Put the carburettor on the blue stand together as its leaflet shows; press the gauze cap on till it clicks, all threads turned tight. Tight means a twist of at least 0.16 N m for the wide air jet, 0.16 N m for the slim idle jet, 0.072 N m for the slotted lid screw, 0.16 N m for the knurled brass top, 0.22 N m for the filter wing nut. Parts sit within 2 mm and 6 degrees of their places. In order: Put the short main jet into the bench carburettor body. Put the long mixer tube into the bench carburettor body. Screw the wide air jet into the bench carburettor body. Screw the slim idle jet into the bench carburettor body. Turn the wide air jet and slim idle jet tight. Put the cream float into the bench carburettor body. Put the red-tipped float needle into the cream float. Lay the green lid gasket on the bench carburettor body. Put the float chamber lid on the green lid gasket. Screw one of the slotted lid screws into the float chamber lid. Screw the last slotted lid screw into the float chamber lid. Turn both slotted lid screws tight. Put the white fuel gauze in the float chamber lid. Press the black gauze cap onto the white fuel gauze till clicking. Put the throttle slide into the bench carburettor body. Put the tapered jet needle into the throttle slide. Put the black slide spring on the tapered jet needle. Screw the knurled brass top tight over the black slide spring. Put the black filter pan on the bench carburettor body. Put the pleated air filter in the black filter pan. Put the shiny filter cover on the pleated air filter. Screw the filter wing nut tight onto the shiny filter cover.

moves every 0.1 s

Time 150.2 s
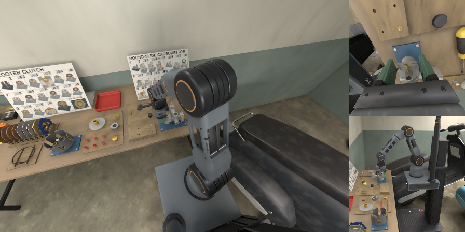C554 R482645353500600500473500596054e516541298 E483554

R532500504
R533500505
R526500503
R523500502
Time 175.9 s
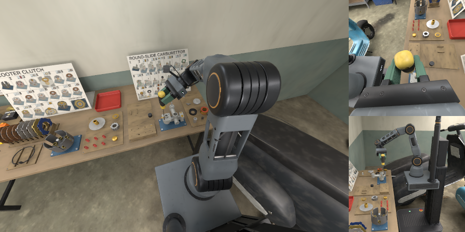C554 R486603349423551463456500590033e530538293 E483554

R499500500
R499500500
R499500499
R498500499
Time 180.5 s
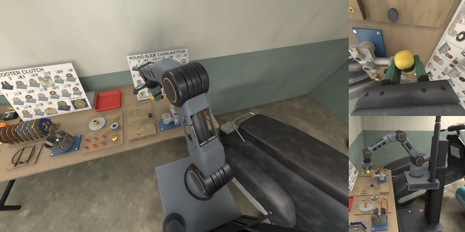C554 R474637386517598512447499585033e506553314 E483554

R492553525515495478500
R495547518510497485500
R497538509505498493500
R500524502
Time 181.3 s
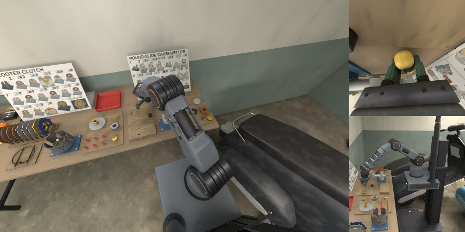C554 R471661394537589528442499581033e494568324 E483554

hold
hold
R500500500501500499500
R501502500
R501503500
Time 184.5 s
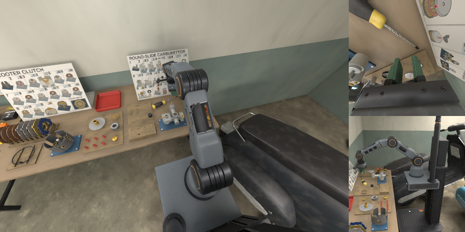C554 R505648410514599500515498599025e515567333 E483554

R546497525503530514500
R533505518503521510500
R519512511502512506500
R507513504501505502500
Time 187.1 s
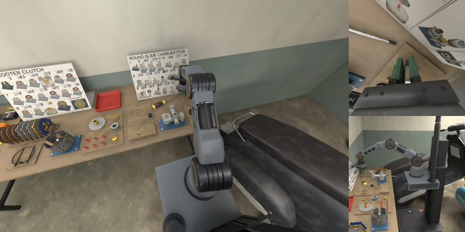C554 R517658417500600500541500591013e525574340 E483554

hold
hold
R500496500
R500492500
R499487497
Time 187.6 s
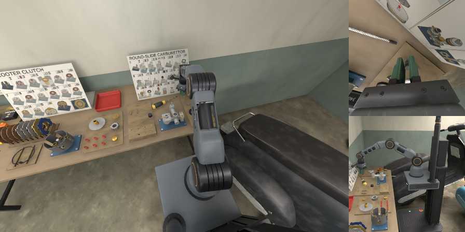C554 R517657417500600500541500591012e525573339 E483554

R497484493500502500500
R490478480500508500500
R484473467499515500500
R479467457499519500500
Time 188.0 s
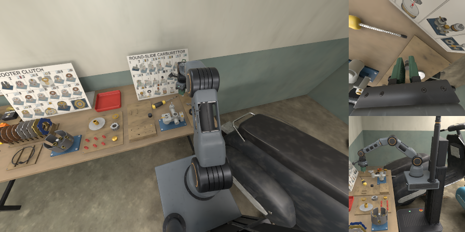C554 R513648409500600500551500586012e524563332 E483554

R477464452499521500500
R476462450499522500500
R475464449499521500500
R475473448499521500500
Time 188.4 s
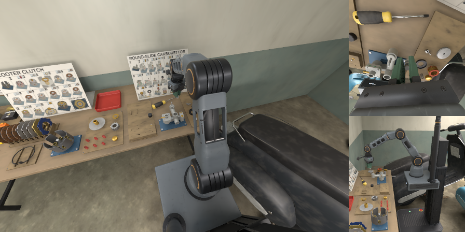C554 R503632388500600501575500566012e522547313 E483554

R474485447499521500500
R473496446499523500500
R474504447499524500500
R480511457499519500500
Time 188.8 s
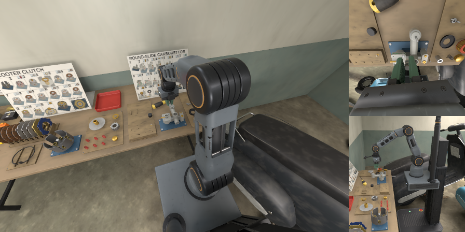C554 R492629366500600501592499538012e522539297 E483554

R487515471499512500500
R493513486499506500500
R497509495
hold
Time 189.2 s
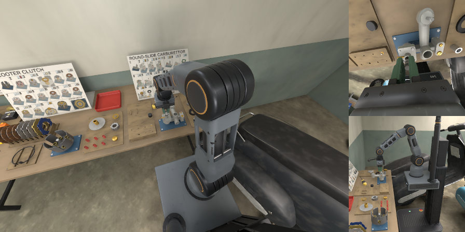C554 R489634358500600500596500527012e521539294 E483554

R500502500
hold
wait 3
R500501500
R500503500
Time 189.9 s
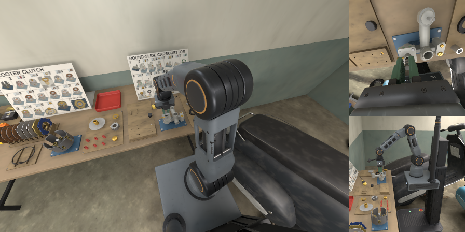C554 R489635358500600500596500528012e521539294 E483554

R501504500501501501500
R501504500
R500504500
R500504500
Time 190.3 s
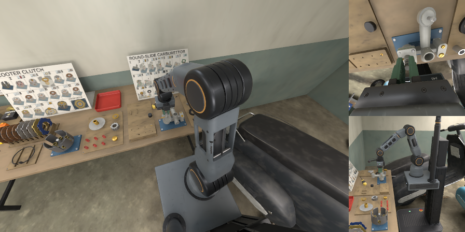C554 R489637358499600501596500527012e520539295 E483554

R500503500
R500503500
R500503500
R500504500
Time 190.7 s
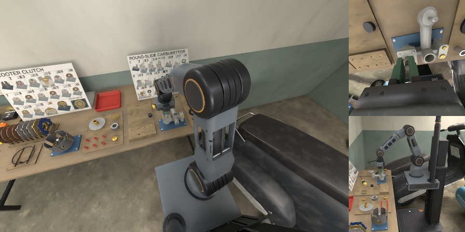C554 R489639357499600501596500527012e520539295 E483554

R500505500
R500505500
R500505500
R500505500
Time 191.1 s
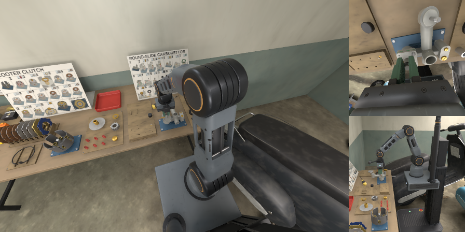C554 R489641357499600501596500527012e520540297 E483554

R500504500
hold
R500500500
hold
hold
hold
hold
hold
R500500500500500500510
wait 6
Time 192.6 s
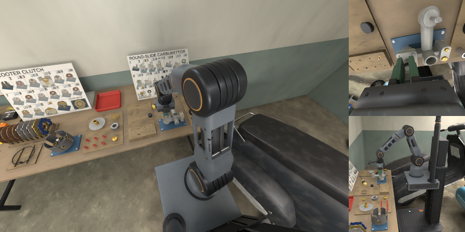C554 R489641357499600501596500527012e519540297 E483554

hold
hold
hold
R500499500
R500496500
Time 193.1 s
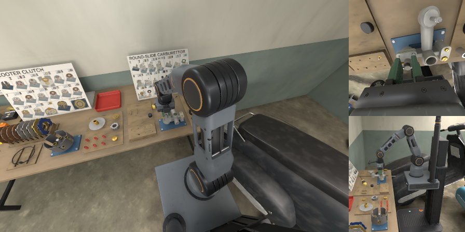C554 R489641357499600501596500527022e519540297 E483554

R499492502500497500527
R498489505499493499500
R495491509497486498500
R492498514494477497500
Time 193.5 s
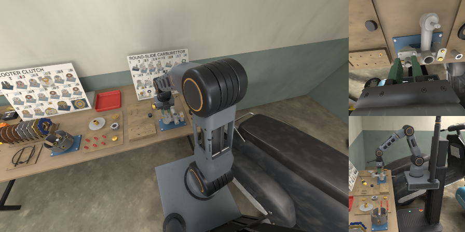C554 R488637360501600499593500537026e519540298 E483554

R490504518493470496500
R490507519493467495500
R490508520494467495500
R489508522494467494500
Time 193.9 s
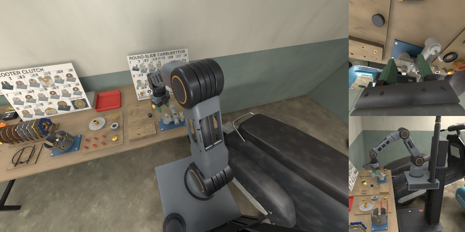C554 R483640368511599491566500575049e512546308 E483554

R489508522495466492500
R490509522497466492500
R490510522499466492500
R490510523499466491500
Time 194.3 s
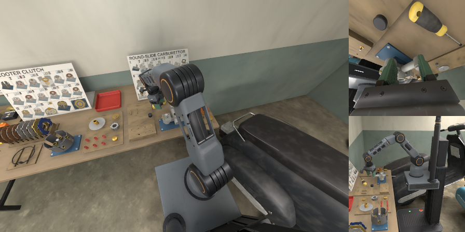C554 R479643377526596495521500598049e504555316 E483554

R489510524500466491500
R489510524502467492500
R490509522503467492500
R491509521504468492500
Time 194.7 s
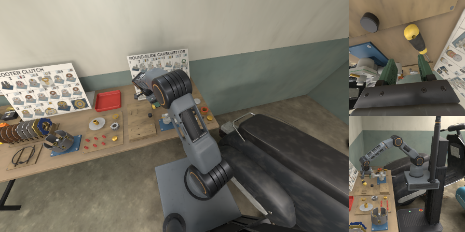C554 R474648387537592512471499596049e498561320 E483554

R491509518503472493500
R493511514502481495500
R495512509502489498500
R498510504
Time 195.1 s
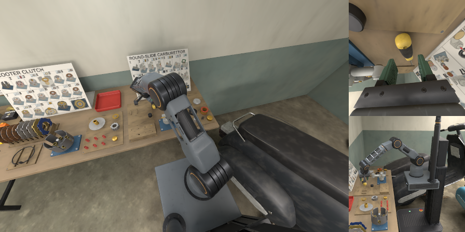C554 R471652393539588527443500582049e495565322 E483554

R500505501500499500500
hold
R500501500
hold
hold
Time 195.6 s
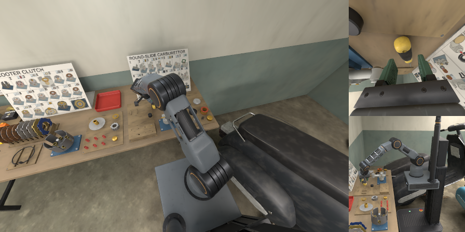C554 R471654394538588527443500582049e495566322 E483554

hold
R501504500
R502508500
R502515500501501500500
R501519500
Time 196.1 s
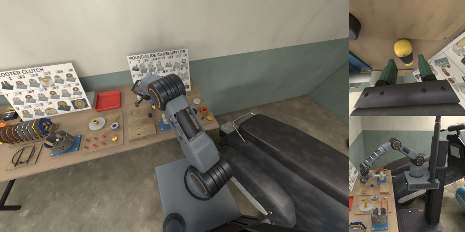C554 R471657394539588527443499582049e494567323 E483554

R500516499
R500510500
R500504500
hold
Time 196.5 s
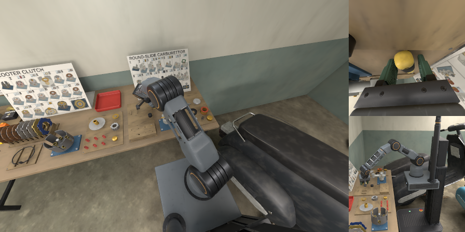C554 R471662394539588527443499582049e493569324 E483554

hold
R500500500500500500460
R500500500500500500460
R500500500500500500460
hold
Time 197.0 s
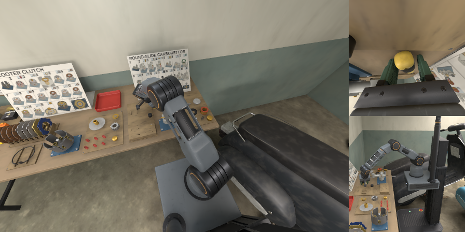C554 R471662394539588527443499582042e493569324 E483554

R500500500500500500460
R500500500500500500463
hold
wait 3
R500496500
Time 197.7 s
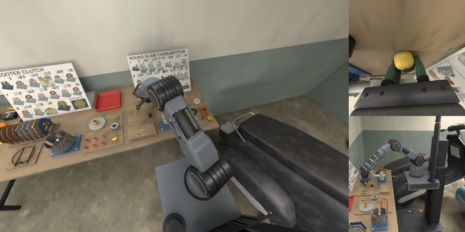C554 R471662394539588527443499582033e493569324 E483554

R500490500
R501478498499500502500
R503466494497500505500
R505454485492501512500
